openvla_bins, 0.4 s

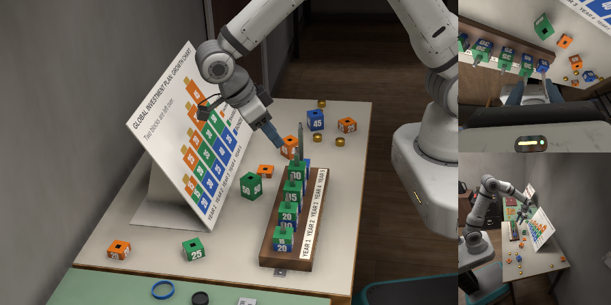R 96 -37 1322, 56 63 54, -24 -50 83, 46. Base. Camera 861, -8 -84 -54

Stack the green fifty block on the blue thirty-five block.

98 151 156 122 56 81 106 128 128 128
